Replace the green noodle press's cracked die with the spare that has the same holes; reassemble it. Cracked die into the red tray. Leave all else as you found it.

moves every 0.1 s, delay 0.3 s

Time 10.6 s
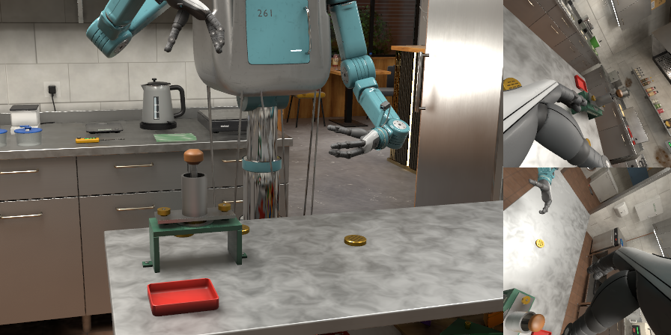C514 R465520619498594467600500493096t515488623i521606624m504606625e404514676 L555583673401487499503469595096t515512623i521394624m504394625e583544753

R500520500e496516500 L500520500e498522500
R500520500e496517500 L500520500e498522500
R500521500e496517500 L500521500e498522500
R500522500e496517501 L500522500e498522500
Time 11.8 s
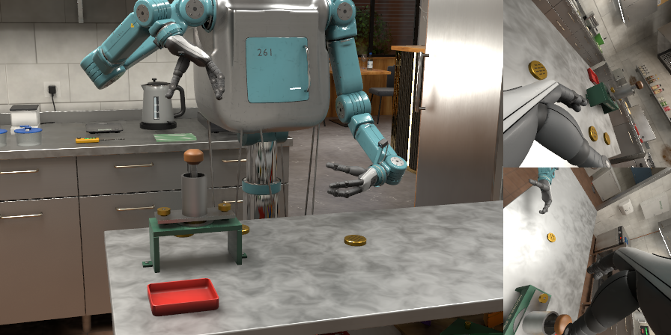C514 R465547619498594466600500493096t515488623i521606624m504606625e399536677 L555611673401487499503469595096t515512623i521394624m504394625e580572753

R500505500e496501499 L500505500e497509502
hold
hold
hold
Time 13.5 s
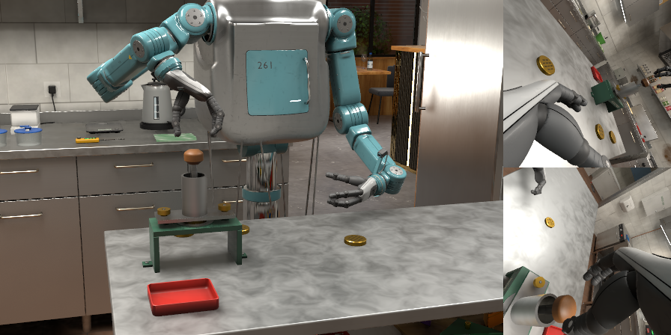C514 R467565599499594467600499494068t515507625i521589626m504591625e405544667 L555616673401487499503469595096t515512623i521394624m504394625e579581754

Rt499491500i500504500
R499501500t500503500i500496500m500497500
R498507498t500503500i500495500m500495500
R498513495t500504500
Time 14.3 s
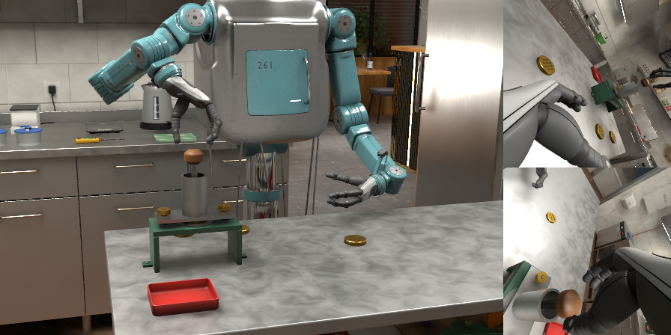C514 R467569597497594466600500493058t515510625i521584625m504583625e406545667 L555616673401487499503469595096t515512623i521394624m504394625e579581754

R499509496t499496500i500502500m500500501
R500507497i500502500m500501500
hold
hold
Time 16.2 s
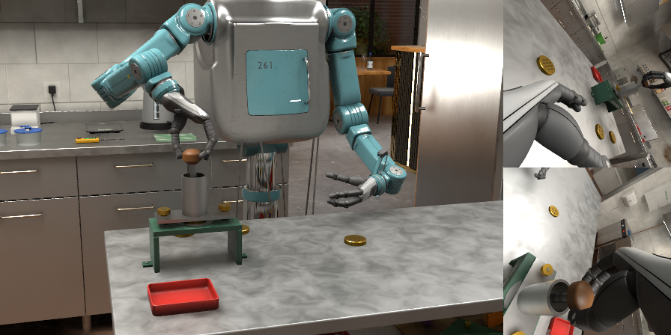C514 R465576594497594466600500492040t515521624i521580625m504573625e408547668 L555616673401487499503469595096t515512623i521394624m504394625e579581754

Rt501518496i500489499m500491498
Rt502518495i500489498
Rt502520495i500487498m500491498
R500501500t502517496i499490498m500492498
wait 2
R500486500t502518495i500489498
R500470500t502521494i500487498m501491497
R500458499t500518495i500489498m501492497
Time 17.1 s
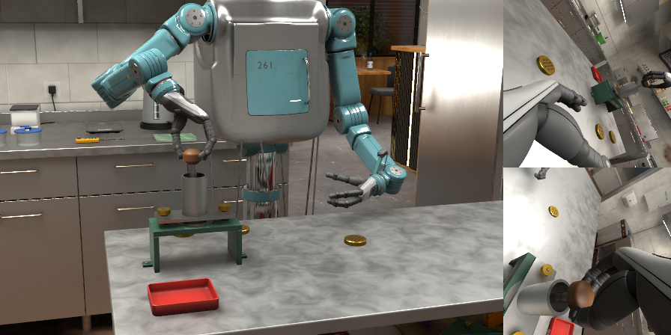C514 R465576594497594466600500492035t515524624i521575625m503572626e408547668 L555616673401487499503469595096t515512623i521394624m504394625e579581754

R500454501t500521494i499487497
R500454501t500523493i499486497m501491497
R501456500t500525493i499485497m500490497
R505459500
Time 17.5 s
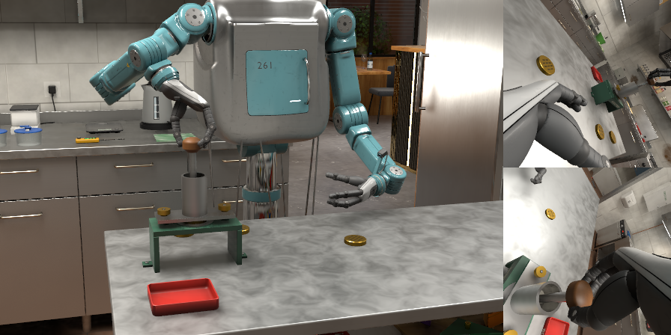C514 R465569594497594467600500492034t516524624i521575625m504571626e407544665 L555617673401487499503469595096t515512623i521394624m504394625e579581754

R513464501500499499500
R529482502500497500500
R544502501500496500500
R550519500500496500500
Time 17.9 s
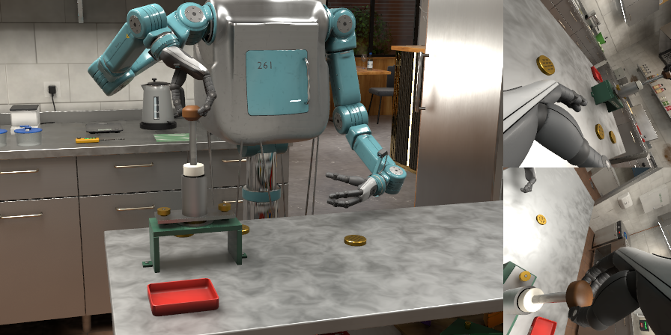C514 R466549594497594466600500492034t516524624i521575625m504571625e408537660 L555616673401487499503469595096t515512623i521394624m504394625e579581754

R548529501500496500500
R543537502500495500500
R539541502500495499500
R535545501500496499500
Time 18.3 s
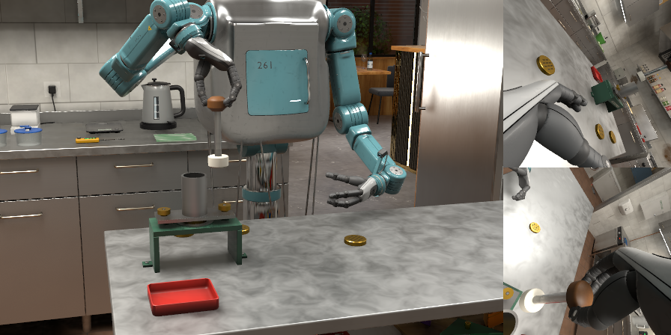C514 R482548594499594466600500497034t515524624i521575625m503571626e418538653 L555617673401487499503469595096t515512623i521394624m504394625e579581754

R532547501499496500500
R529549501499496500500
R526550501500495500500
R521552501500495500500
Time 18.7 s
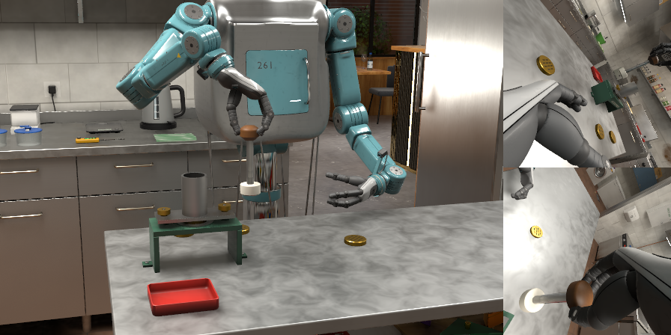C514 R499565595501594467600500503034t515524624i521575625m503571626e429547653 L555616673401487499503469595096t515512623i521394624m504394625e579581754

R517552501500496499500
R510544501500497499500
R505532501499498500500
R501521500
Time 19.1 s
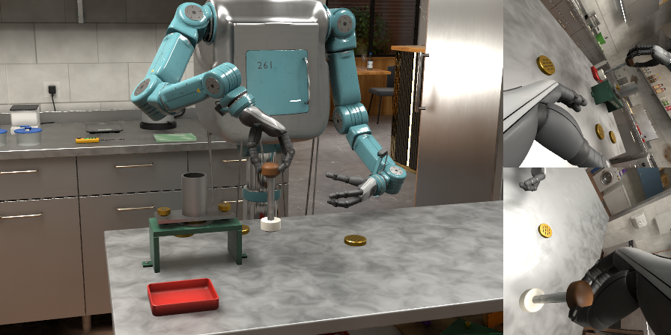C514 R510587595503594467599500510034t515524624i521575625m503571626e437554655 L555616673401487499503469595096t515512623i521394624m504394625e579581754

R500513500
R500505500
hold
hold
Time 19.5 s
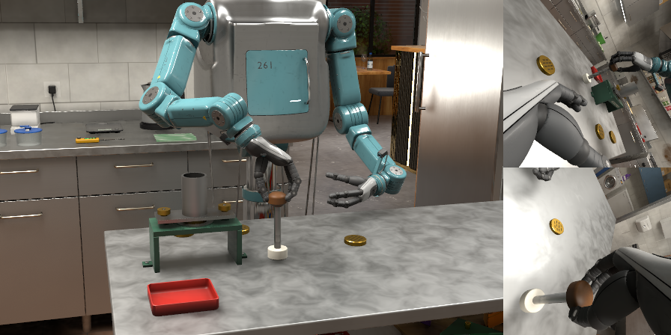C514 R513602595504594466599500513034t515524624i521575625m503571626e441558658 L555616673401487499503469595096t515512623i521394624m504394625e579581754

R500501500t500512497i500492499m501495499
R500502500t499500500i500499500m500499500
Rt500499500i500501500m500501500
Rt500499500i500502500m500502500
Rt501499500i500503500m500502500
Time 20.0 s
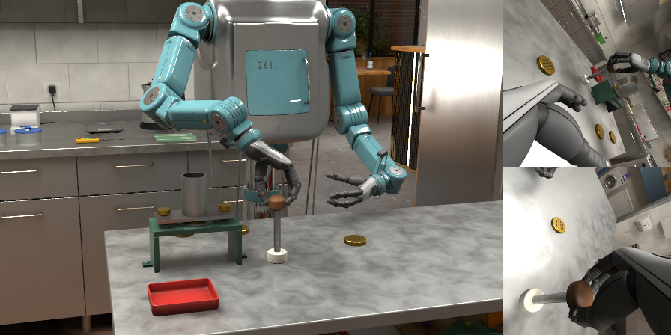C514 R513603595504594466599500513034t515524624i521575625m503571626e441559658 L555616673401487499503469595096t515512623i521394624m504394625e579581754

Rt501498500i500503500m500503500
Rt501489500i500508500m500509499
Rt500490500m501510499
Ri500504500m501506499
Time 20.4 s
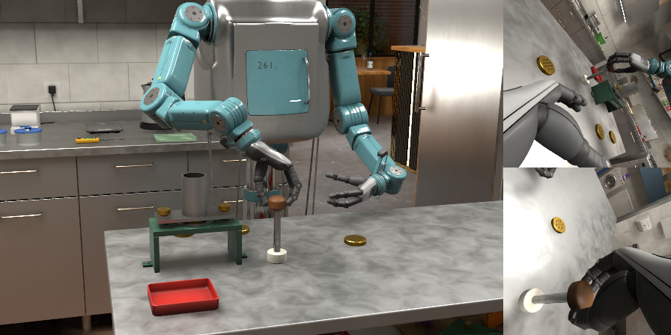C514 R513604595504594466599500513039t515522624i521578625m503574626e441559658 L555617673401487499503469595096t515512623i521394624m504394625e579581754

Rt500497500i500499500
R499493503t500501500i500495500m500497500
R499480507t500502500
R498474509500503499500t500508499m500499500
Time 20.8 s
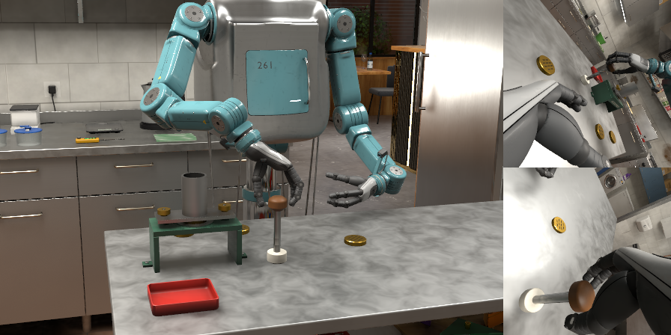C514 R513604595504594466599500513056t515512624i521585625m504583625e441559658 L555616673401487499503469595096t515512623i521394624m504394625e579581754

R497478508501508497500t500501500m500499500
R494485506501515494500t500508500i500494500m500497500e488508512
R489489503501523492500t500497500i500499500m500499500e486513519
R485492502502528491500
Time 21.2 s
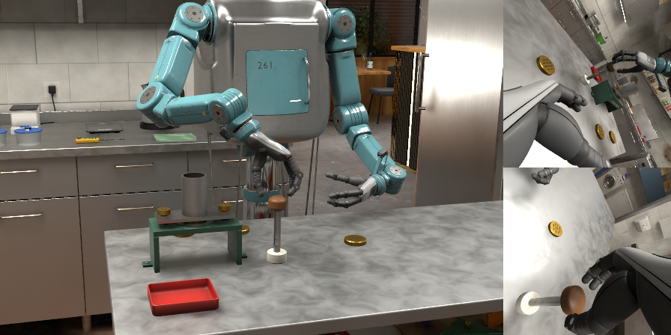C514 R513597597504594466599500511051t515514624i521580625m504581625e438558658 L555616673401487499503469595096t515512623i521394624m504394625e579581754

R482495501503530490500
R481497500504531490500t500498500
R482499499504530491500
R482500499505530491500
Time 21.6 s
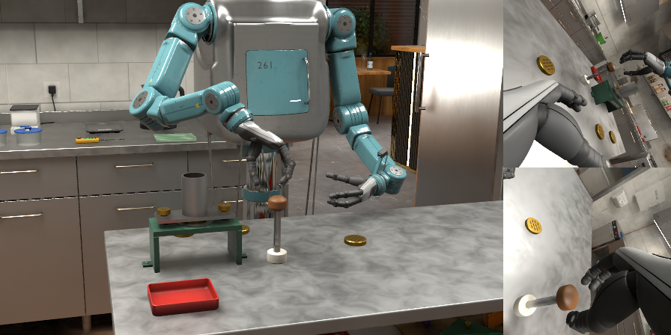C514 R509592599504594467598489481048t515516624i521578625m504579625e432563665 L555617673401487499503469595096t515512623i521394624m504394625e579581754

R482501499506530492500
R482502499507531493500e518517520
R482502498507531494500
R482503498507531494500 L500500500
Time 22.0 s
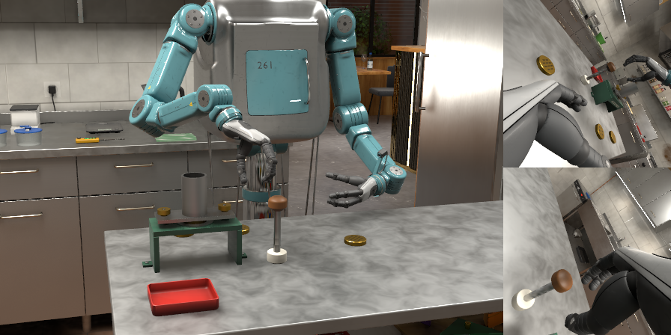C514 R501591599504596471578479441050t515514624i521579625m504580625e431569675 L555616673401487499503469595096t515512623i521394624m504394625e579581754

R482503498508530495500
R483504498509530496500
R484505497508531498500
R485507498508531499500e520500495
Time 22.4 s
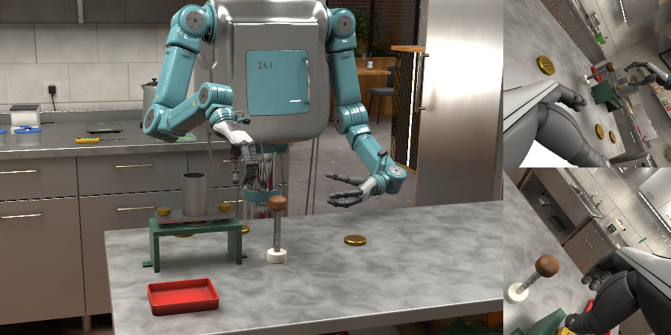C514 R493592599502598480541481411050t515514624i521579625m504580625e439575682 L555616673401487499503469595096t515512623i521394624m504394625e579582754

R486509498508530499500e514497491
R489510498507527499500e511496490
R494509499505521500500e508496489
R497506499503513500500e503496491
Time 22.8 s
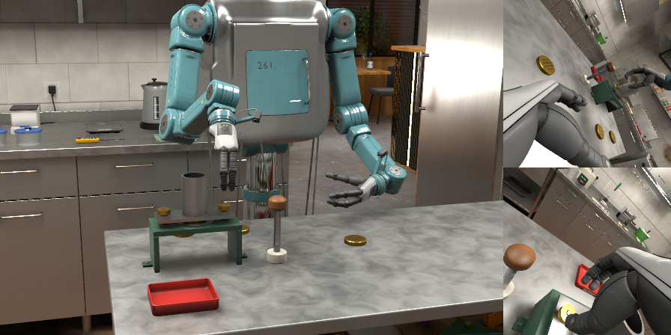C514 R486594598501600491497492400050t515514624i521579625m504580625e449577683 L555616673401487499503469595096t515512623i521394624m504394625e579581754

R499503500e500498495
hold
R500500500500500500500
hold
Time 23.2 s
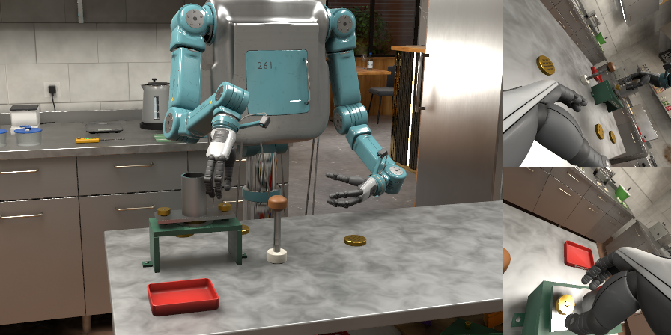C514 R482598598500600499467499406050t515514624i521579625m504580625e452575679 L555616673401487499503469595096t515512623i521394624m504394625e579582754

R500504500t500505500i500495500m500495500
R500511500
R500516499501500501500t500505500i500495500
R500516499t500504500i500495500m500495500
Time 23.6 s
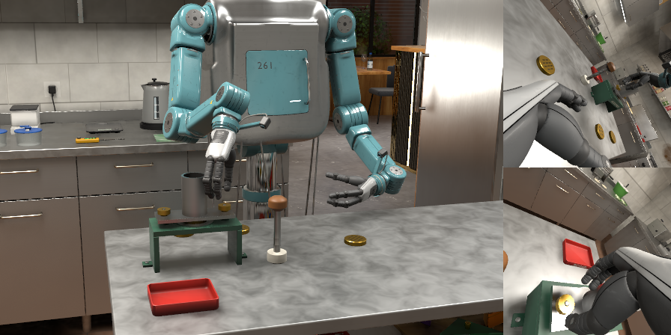C514 R482598598500600499465500406050t515514624i521579625m504580625e452575678 L555616673401487499503469595096t515512623i521394624m504394625e579582754

R501514500t500504500i500495500
R500511500t500504500i500495500m500496500
R500507500t500504500i500495500m500496500
Rt500504500i500495500m500496500
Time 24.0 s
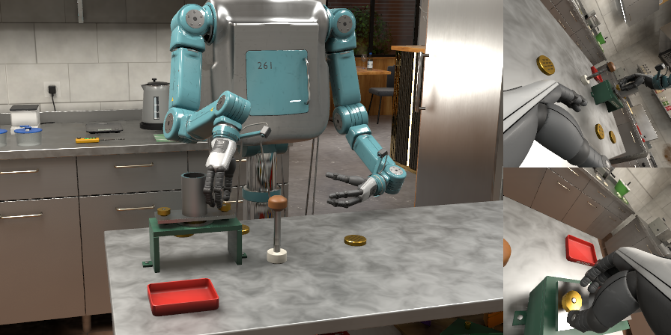C514 R482604598500600500465500406040t515519624i521573625m504574625e452576680 L555616673401487499503469595096t515512623i521394624m504394625e579582754

Rt500504500i500495500m500496500
Rt500499500i500495500m500496500
Ri500494500m500496500
Ri500494500m500496500
